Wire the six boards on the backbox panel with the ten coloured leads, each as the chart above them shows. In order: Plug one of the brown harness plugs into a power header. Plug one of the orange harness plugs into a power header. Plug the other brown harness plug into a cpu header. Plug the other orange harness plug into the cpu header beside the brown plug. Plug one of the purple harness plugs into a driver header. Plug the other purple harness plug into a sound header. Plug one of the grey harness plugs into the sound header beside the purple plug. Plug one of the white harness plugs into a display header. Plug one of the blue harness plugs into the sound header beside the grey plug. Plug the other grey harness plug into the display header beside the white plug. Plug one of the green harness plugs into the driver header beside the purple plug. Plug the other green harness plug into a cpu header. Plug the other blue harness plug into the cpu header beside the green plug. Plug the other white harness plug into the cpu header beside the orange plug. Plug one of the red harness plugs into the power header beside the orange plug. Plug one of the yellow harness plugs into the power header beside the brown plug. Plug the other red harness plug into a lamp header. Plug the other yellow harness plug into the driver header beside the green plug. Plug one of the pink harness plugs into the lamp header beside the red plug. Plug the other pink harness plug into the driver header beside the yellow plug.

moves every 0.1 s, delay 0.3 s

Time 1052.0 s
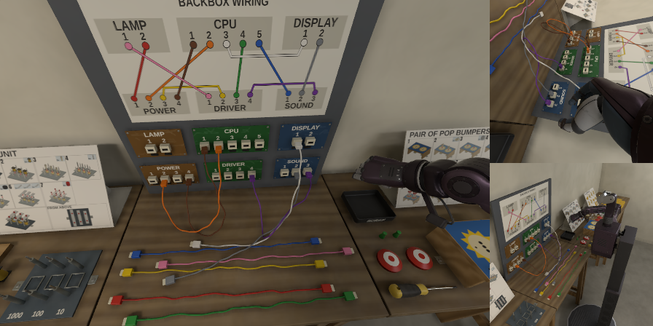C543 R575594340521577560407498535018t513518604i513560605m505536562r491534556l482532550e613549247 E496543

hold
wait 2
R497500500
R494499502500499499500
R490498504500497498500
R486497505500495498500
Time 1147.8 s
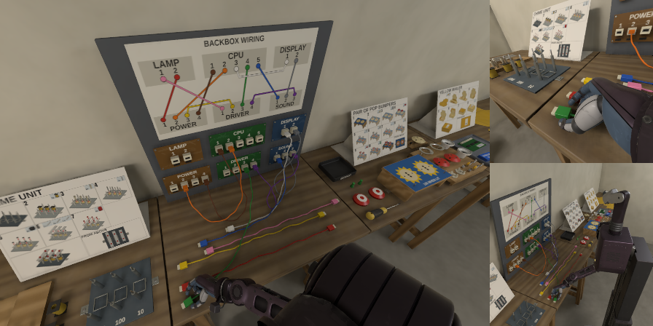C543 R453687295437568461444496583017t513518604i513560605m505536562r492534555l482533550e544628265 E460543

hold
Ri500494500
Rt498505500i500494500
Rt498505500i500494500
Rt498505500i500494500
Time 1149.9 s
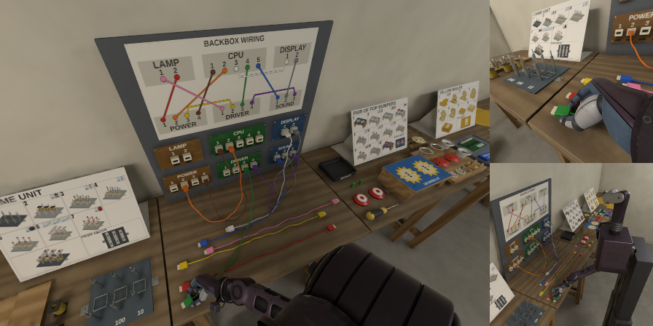C543 R454683296437568463446496584008t513523605i513551606m506537553r492535548l482534544e545627260 E460543

R526462514499519500500t501518494i503483493r500501499e512490468
R526465521500520500500t502520493i504481492e508491475
R523471530500519499500t502522492i504479491e503495487
R520476537499519499500t503524491i502476489e499500499
R519479542499520500500t505525490i497475487e497503507
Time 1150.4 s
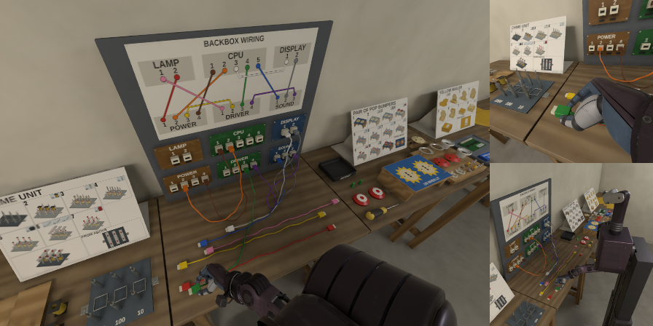C543 R465665302430568479469497595008t514524605i513551605m506538553r491536547l482535543e551623244 E460543

R518480543500520500500t507525490e496505512
R518480543500519499500t505525490i504476488e495505516
R517481543500519499500e496506521
R517481543500520499500e497505526
R518480544500520500500t500522492i503479491e497505530
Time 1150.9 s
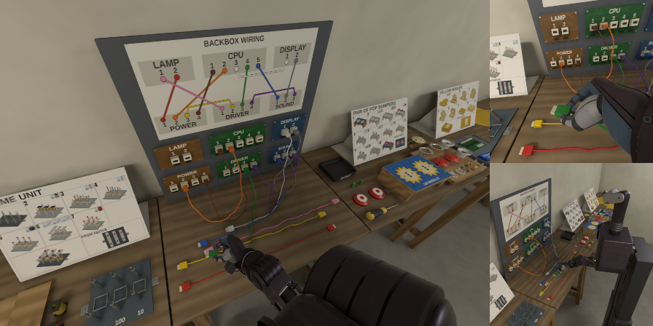C543 R478651326428569507508498600007t516524605i514551606m506538553r492536547l482535543e551624247 E460543

R518480544500519500500t499524491i504477490e493505531
R518480543499519499500t499522492i503479491e489504532
R517480543499520499500t500524491i502476489e483504531
R517480543500520499500t501525490i504475488e477504531
R517481543500520499500e474503532
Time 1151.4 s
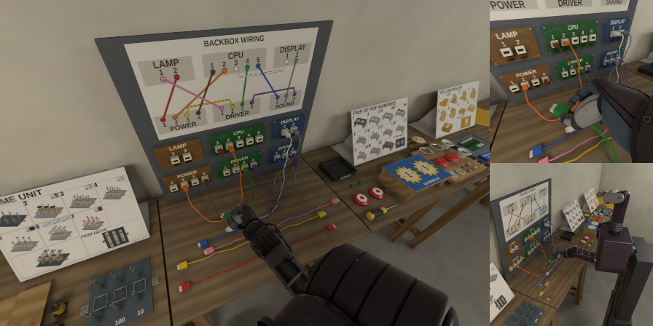C543 R487642348434570529539499592007t516524605i515551606m506538553r492536547l482535543e548626263 E460543

R517482543499519499500
R517482545500519499500e467499534
R517485544500519499500e466496534
R516487544500519499500e470491536
R516488545500519499500e472486539
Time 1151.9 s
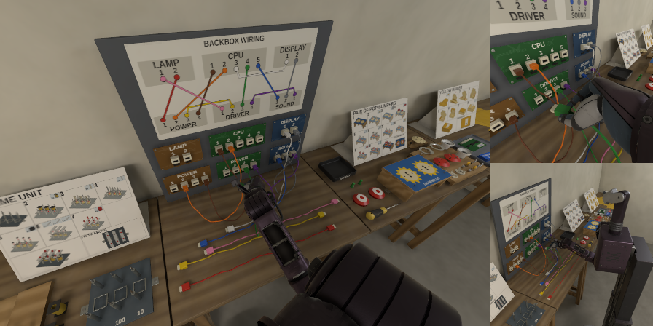C543 R498632372449571549569499572007t516525605i513551606m506538552r492536547l482535543e534627281 E460543

R516489544500518499500e466483537
R514490543500517499500e468480536
R507494538500513499500
R502497532500509499500
R497501525
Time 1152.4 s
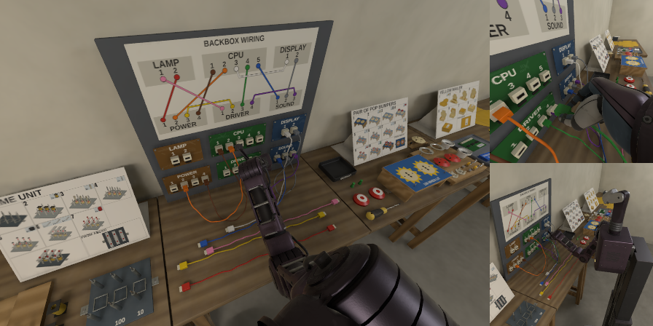C543 R508625397469572562589499545007t516525605i513551606m506538552r492536547l482535543e517620300 E460543

R493503519
R493503513
R495501507500500500500t499521492i504478490
R498500502t498514496i502485495
Rt498511497i502488496
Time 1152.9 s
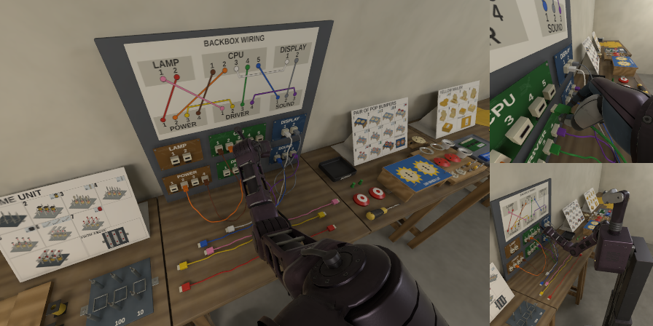C543 R508625412477572565594499535007t516525605i513551606m506538552r492536547l482535543e512611311 E460543

R500499499
hold
hold
hold
hold
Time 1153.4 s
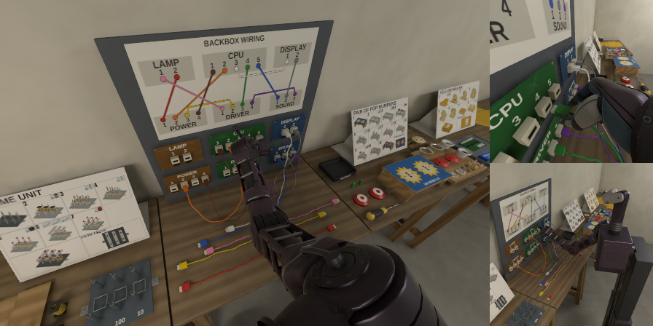C543 R507626414477572565594499534008t515524605i513551606m506538552r492536547l482535543e511610312 E460543

hold
R501498498
hold
R500499498
hold
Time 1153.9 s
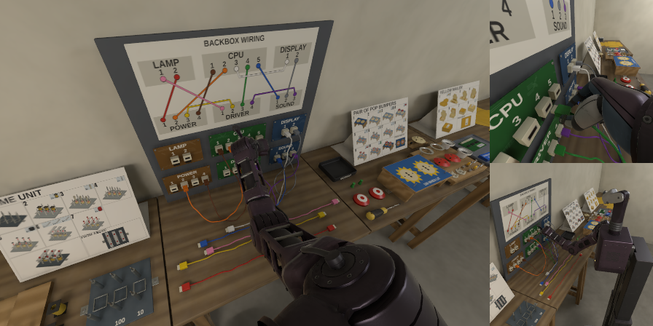C543 R508626414477572565594499535008t514524605i513551606m506538552r492536547l482535543e512610312 E460543

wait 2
R498499500501501498500
R496498503501502497500
R495498503
R497499502
R498499501500500499500
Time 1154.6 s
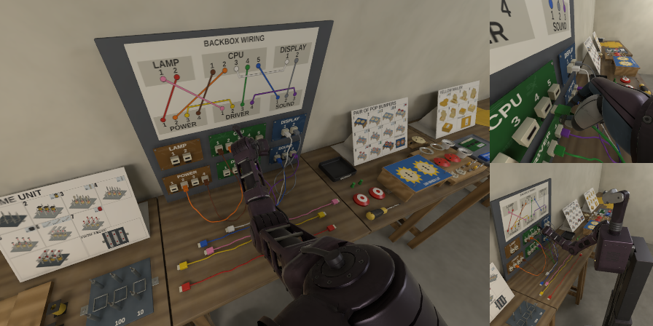C543 R507626414479572566594497534008t514524605i513551606m506538552r492536547l482535543e511610313 E460543

R499499501
R499499501502500501500
R500500501
R499499501499500500500t502512497
R499498502496500499500
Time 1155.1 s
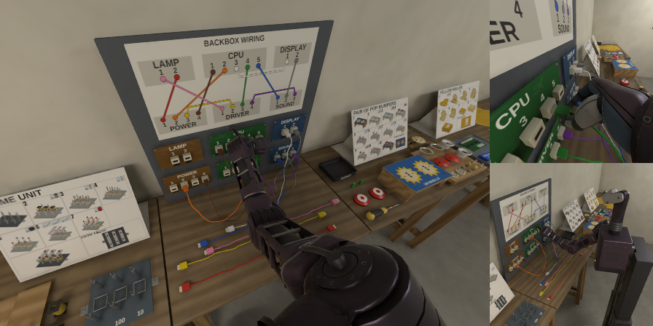C543 R506626416481572566594495533008t514524605i513551606m506538552r492536547l482535543e510608314 E460543

R499498501498500500500t503513496i502486495
R499500501501500501500t503516495i503484494
Rt503518494i503482493
R498500501501500501500t504521493i504479491
Rt504523492i504477490
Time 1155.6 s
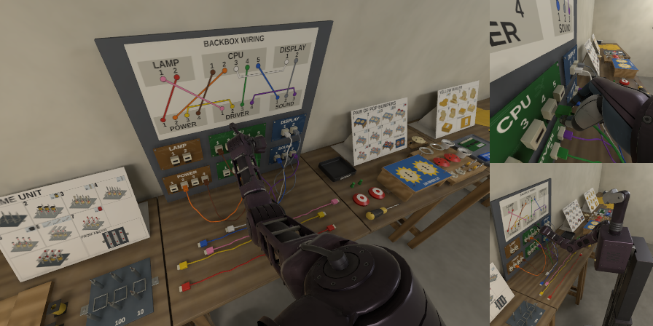C543 R506625417480573565594497533008t514524605i513551606m506538552r492536547l482535543e509607315 E460543

Rt504525490i505475488
hold
hold
hold
R498501500504501501500t504528488i506471485
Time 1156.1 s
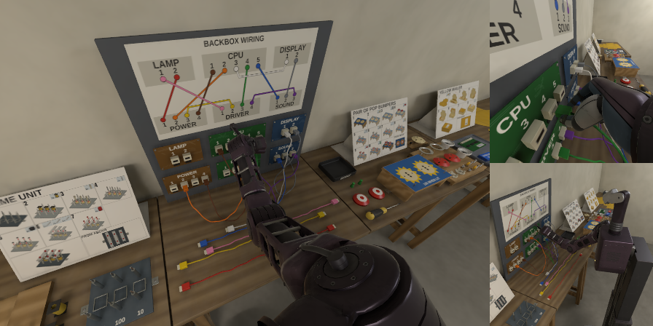C543 R506625417479572566594497533007t514525604i513551606m506538552r492536547l482535543e509607315 E460543

R497503501506503502500t506536481i509465478
R496501502501503501500t506537480i509464477
R496498503495502499500t506538479i509462476
R496497504494501498500i509462475
R496498505496501499500
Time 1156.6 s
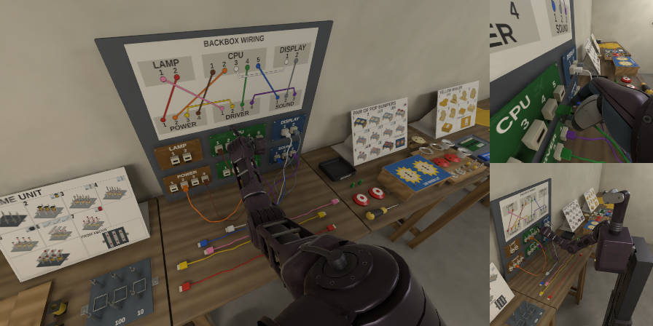C543 R506626417480569570595497530007t514525604i513551606m506538552r492536547l482535543e509608315 E460543

R497501504501501502500
R497504503506500504500
R497505503509500504500
R497505504508500504500
R496501504500500501500
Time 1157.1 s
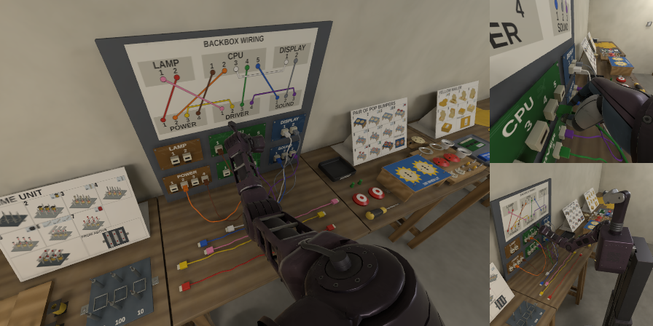C543 R505625418481572567596499528006t513526604i513552606m506538552r492536547l482535543e508606317 E460543

R496496505491500497500
R496493506486500494500
R495494506487500494500
R496499505497500499500t509536480i510460474
R497504502508500504500
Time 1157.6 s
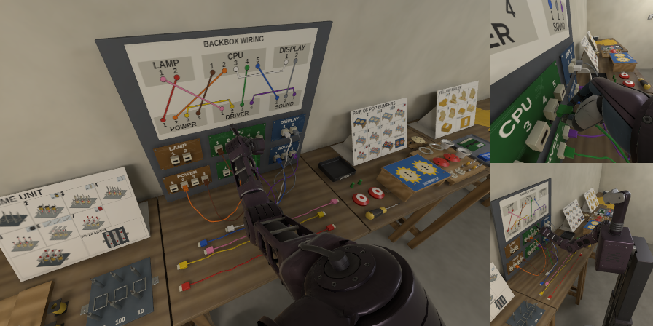C543 R505625419482575564596499527006t512527604i513552606m506538552r492536547l482535543e506604319 E460543

R497507501514500506500
R497507501514500506500
R497502503503500502500
R497497504492500497500
R496494505486500494500
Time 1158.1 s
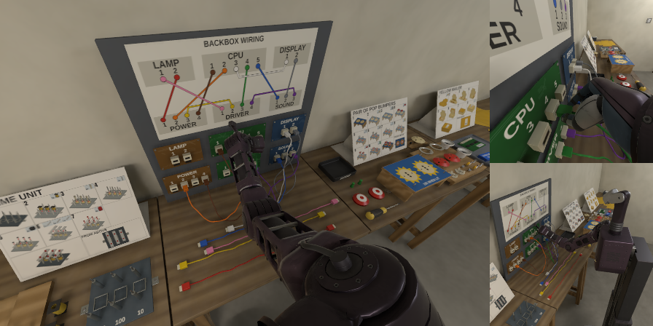C543 R505626419479567572596501527006t513527604i513552606m506538552r492536547l482535543e508607316 E460543

R496495505487500495500
R497498504497500499500
R498502502507500504500
R498502501508500504500t510536480
hold
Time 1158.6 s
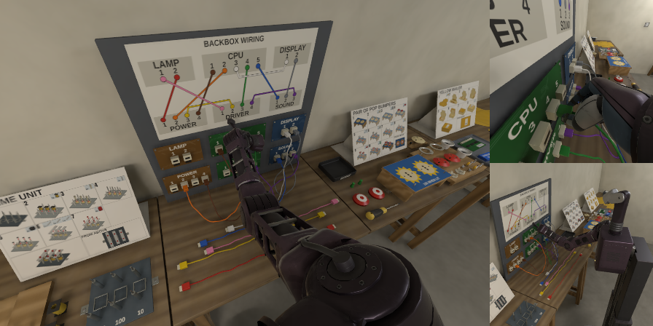C543 R505625419484578560596499527006t512527604i513552606m506538552r492536547l482535543e505601320 E460543

hold
hold
R497503502506500502500
R497504502509500503500
R497501503502500501500
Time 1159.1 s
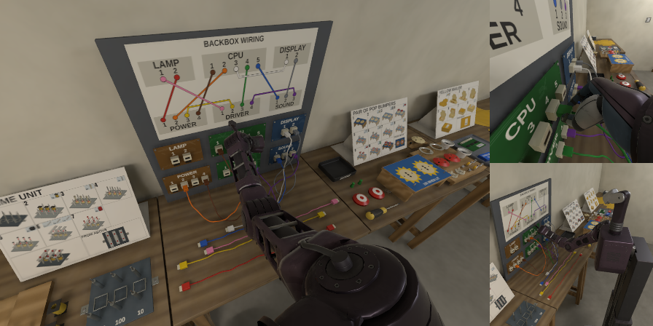C543 R505625419482573566596500526006t513527604i513552606m506538552r492536547l482535543e506604318 E460543

R496498505493500498500
R496496505489500496500
R496495505490500496500
R497498504498500499500t510536480
R497502503507500503500
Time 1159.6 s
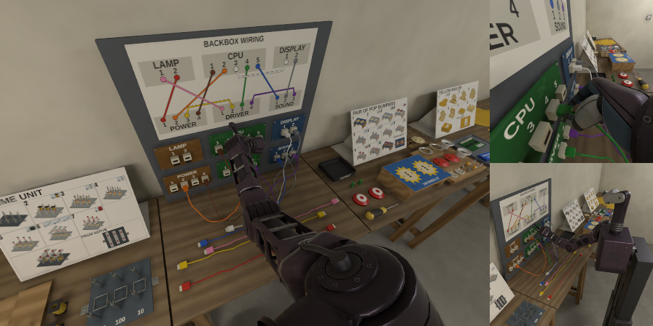C543 R504626419482573566597500526006t513527604i513552606m506538552r492536547l482535543e506603319 E460543

R497504502512500505500
R497505503511500505500
R497502504502500502500
R496499505494500498500
R496499506494500498500
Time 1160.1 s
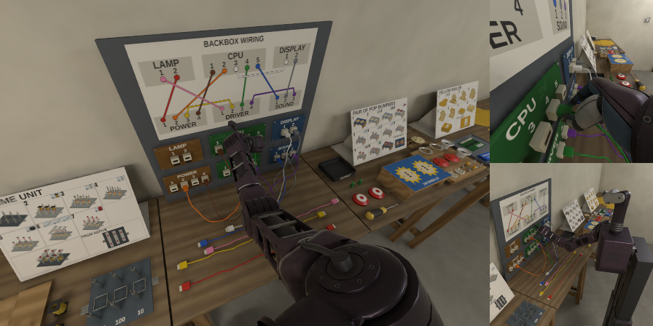C543 R504626419481569570597501526006t513527604i513552606m506538552r492536547l482535543e507605317 E460543

R496499505
hold
R496500505500501500500
hold
Rt512536480i511461475
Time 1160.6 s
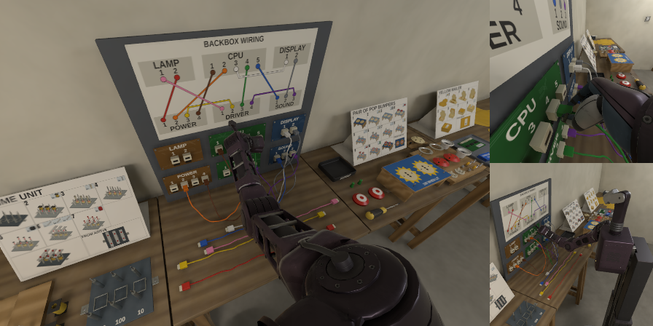C543 R504626420482572566597501526006t513527604i513552606m506538552r492536547l482535543e506603319 E460543

R497500504t509528487i507468483
R498499501t504510497i502488496
R499499498t500499500i500501500
R499499498t500497500i500503500
R500499497t500496500i500505500e504502500
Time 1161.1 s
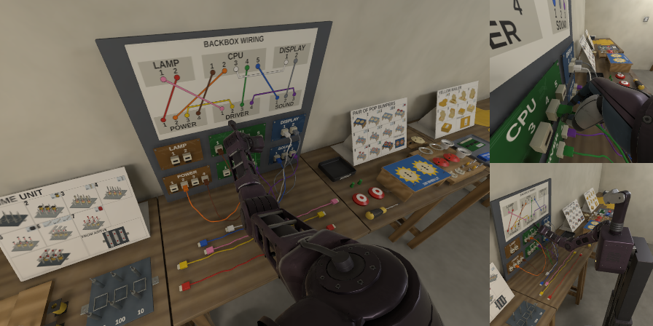C543 R505626419482573566597501525007t513526604i513552606m506538552r492536547l482535543e506603319 E460543

R501498494t500493500i500507499m500499504r500499504l501498502
R503495490m500500505r500499503l501498503
R505492484t500497500i500503499m500500505r500498506l500499505
R507492480m500500505r500500503l500499503e501514485
R508492480i500499500m500500504r500501503e496513485
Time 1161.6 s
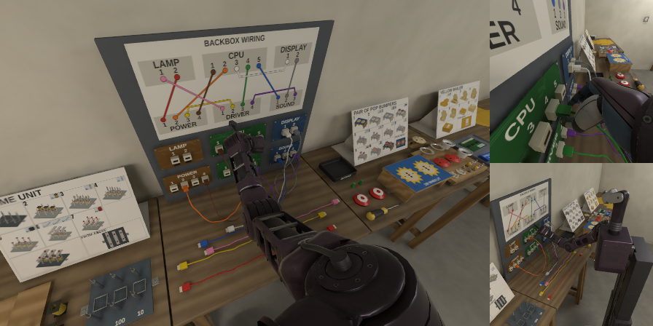C543 R505625417482572567597501525015t512520604i513559605m506537554r492535549l482534544e507606316 E460543

R507493484m500499504r500500502l500500501e496510488
R503496490l500500501e499505494
hold
Rr500499501l500500501
R500499499l501500502
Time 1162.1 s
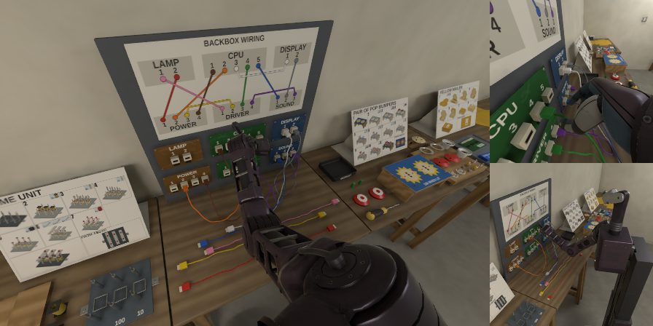C543 R509621409482572567597501525018t512518604i513560605m506537561r492535554l482533548e507611310 E460543

hold
hold
R502499494500497500500
R505499489500494500500
R509498481501489500500
R512497475501485500500
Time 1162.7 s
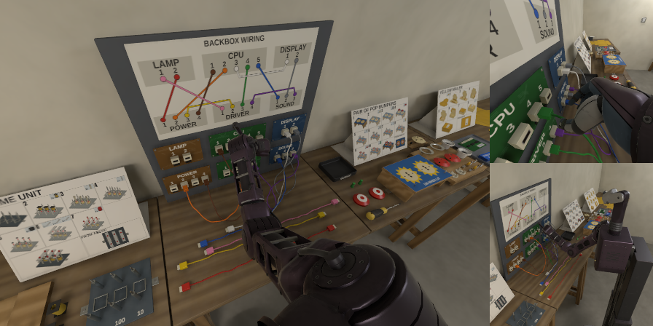C543 R509621408481573566596501527017t512518604i513560605m506536562r492534555l482533550e508612309 E460543

R514496471501483501500
R514496470500482501500
R514496470500481500500
R515497471501482500500e540510477
R517500471501484501500
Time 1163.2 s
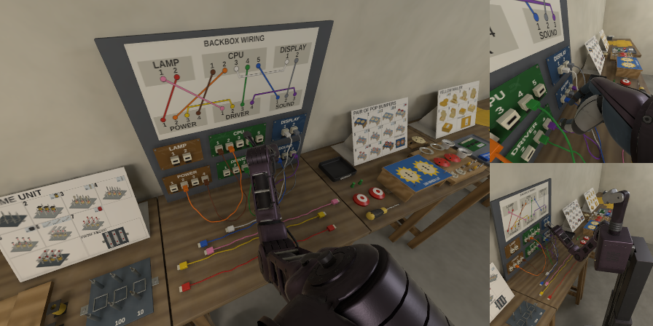C543 R515620395464572559586501551017t512518604i513560605m506536562r492534555l482533550e519622297 E460543

R517503471500486501500
R509510472500487500500
R498516474500487499500
R483521477500485498500
R472524480500483497500
